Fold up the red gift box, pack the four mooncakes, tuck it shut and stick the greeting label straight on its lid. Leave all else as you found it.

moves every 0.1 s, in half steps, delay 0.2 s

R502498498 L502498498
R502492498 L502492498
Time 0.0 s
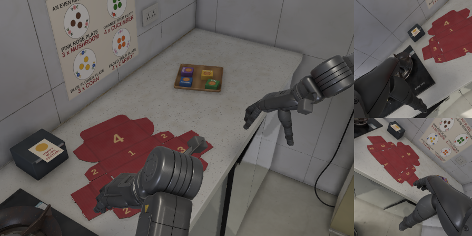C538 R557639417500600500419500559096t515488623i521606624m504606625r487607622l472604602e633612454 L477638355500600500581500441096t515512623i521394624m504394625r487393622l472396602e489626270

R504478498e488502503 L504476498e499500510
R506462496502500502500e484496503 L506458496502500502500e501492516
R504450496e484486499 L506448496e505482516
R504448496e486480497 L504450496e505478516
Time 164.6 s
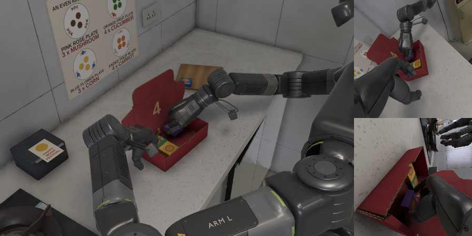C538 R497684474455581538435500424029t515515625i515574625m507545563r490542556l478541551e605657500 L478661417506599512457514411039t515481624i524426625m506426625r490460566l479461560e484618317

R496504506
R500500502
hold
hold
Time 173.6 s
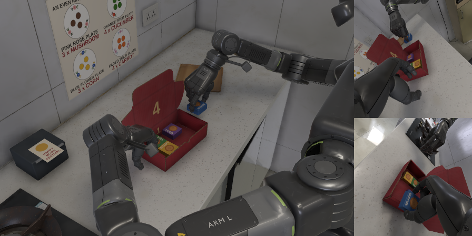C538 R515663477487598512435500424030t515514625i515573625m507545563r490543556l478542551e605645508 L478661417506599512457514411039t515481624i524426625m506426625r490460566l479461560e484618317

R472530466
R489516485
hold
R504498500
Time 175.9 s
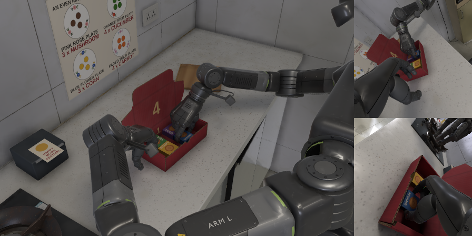C538 R505685467487598511435500424030t514514625i515573625m507545563r490543556l478542551e598655499 L478661417506599512457514411045t515485626i523419627m506432623r490460566l479461560e484618317

Li495487497m501507473
hold
Lm500500497
Lm500500498
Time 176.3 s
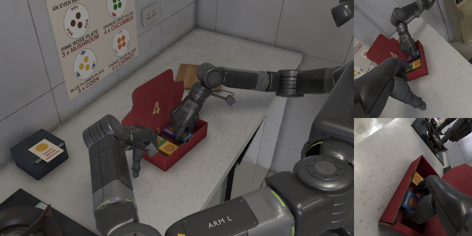C538 R505685467487598511435500424030t514514625i515573625m507545563r490543556l478542551e598655499 L478661417506599512457514411070t515511624i516395624m506456577r490460566l479461560e484618317

Rt501506499i501494499 L501486510506498496500t500495501i500505501
Rt501500500i500499500 L500468528515494487500t500489501i500511501
Rt500499500i500501500 L499454544521490481500t500487501i500512501
Rt500499500i500502500 L497450548525488479500t500488500i500508499
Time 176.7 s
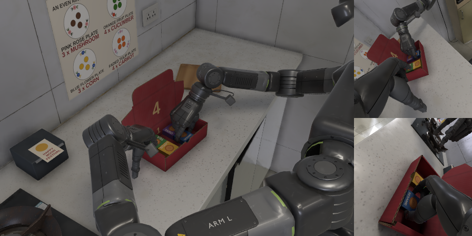C538 R505685467487598511435500424031t515514624i515573625m507545563r490543556l478542551e598655499 L478660418508598515458517411065t515509624i515401626m506456575r490460566l479461560e484619318

R502492500t500498500i500502500 L499450548525488477500t500497501i500499500
R502478500t500497500i500503500 L497450546525488477500t501485500i501512500m500500498r500499498l500500498
R502462500t500494500i500508500m500499504r500498504l500499503 L497452544525488479500t500497500i500503500m500501500r500499500l501500500
R502454500t500497500m500499506 L497454544525488479500t500491500i500509500m500500499r500500499l500500499
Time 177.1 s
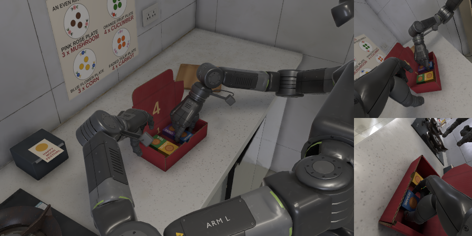C538 R505685467487598511435500424034t515512624i515576625m507545563r490543556l478542551e598654500 L477649429521592533470538413049t515497625i515409626m506456574r490460566l479461560e483621321

R491462483506500506500t501500500m500500506r500498507l501498506 L497458546525488479500t500505499i500496499m500500501r500500501l500500501e497514520
R471480452513500515500t500502500m500500506l501499503 L493462550525488477500
R454492427519498523500m499500505r500500504 L487472553525488477500
R447496421523498525500t500501500m499499504r500500502l500500502 L480484561525488479500
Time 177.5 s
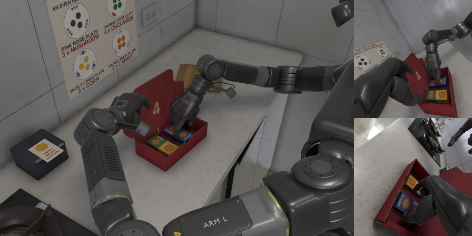C538 R503677465484598514435500424040t515508624i515583625m507544569r490541562l478540555e594652499 L477640439531580551484557419039t515491625i515415626m506456574r490460566l479461559e482625325

R455504441517498521500r500500502 L476494569525488479500e504562560
R473522476509500513500m500500501r500500502 L474500573525488479500e514576573
R488538503502500504500l500500502 L481504557519490483500e516566561
R495540510 L492500530510494493500
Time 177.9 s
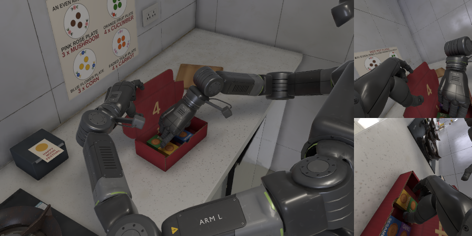C538 R493678452469592526436500423039t515510624i515584625m506543574r490541565l478540558e587655493 L472637453538564567501572430044t515494624i515413625m506456574r490460566l478461559e483637337

R502538504
R502532500 L502496498
R502530498 L504496498500500500500
R502528500
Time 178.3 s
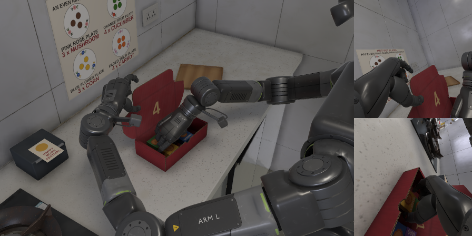C538 R491686453469591526436500423039t515510624i515584625m506544574r490541566l478540559e589658492 L470637459539557572508576436044t515494624i515413625m506456574r490460566l478461560e485641341

R502530502
R502530504
Rt503503500i502502500
Ri503503500
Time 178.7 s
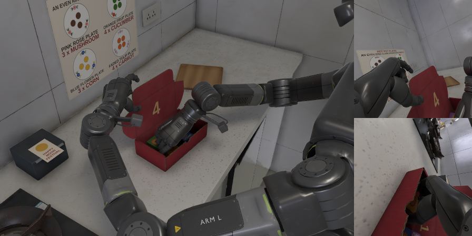C538 R491687453468591527436500423040t513508624i513582625m506544574r490541566l478540559e589659491 L470636458539557572508576436044t515494624i515413625m506456574r490460566l478461560e485641341

Rt504504501
Rt505505501 L498500502
Ri504504501
L498512502500502502500
Rt506505501 L500534502502506506500
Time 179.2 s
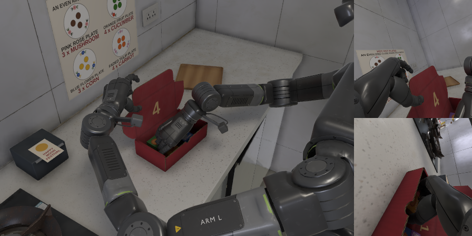C538 R491687453468591527435500424040t513508624i514583625m506544574r490541566l478540559e589659491 L470637458539557572508576436044t515494624i515413625m506456574r490460566l478461560e485641341

L504540502505514510500
Rt506506501i504504501 L506524500507524514500
L508508498509532517500e505510548
L512506501509534517500
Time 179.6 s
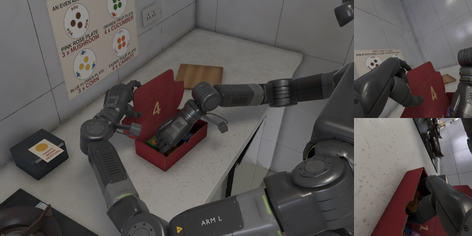C538 R491687453468591527435500424040t514508624i515583625m506544574r490541566l478540559e589659491 L471642458541557571499578437045t515494624i515412625m506456574r490460566l478461560e486645343

L512502501509534517500i500501500
Rt506506500i503505501 L508498498509534517500
Rt506506500 L508500496509530521500
L510500497510524527500
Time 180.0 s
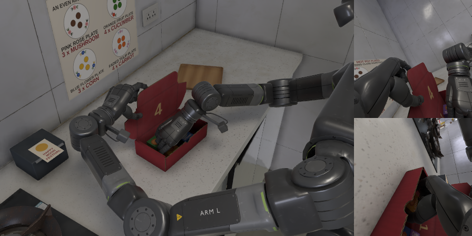C538 R491687453467591527435500424040t514509625i515583625m506544574r490541566l478540559e589659491 L474643457550558564475580446044t515494624i515413625m506456574r490460566l478461560e486645353

Rt506507500 L512500497508518533500i500500501
Rt502505500i501499500 L514502499506518534500t497498501
Rt501508500i500494500m500500498r500500498l501500498 L514502499502518536500
Rt501511499i501491499m500500497r500500497 L514504501500518538500t493497500
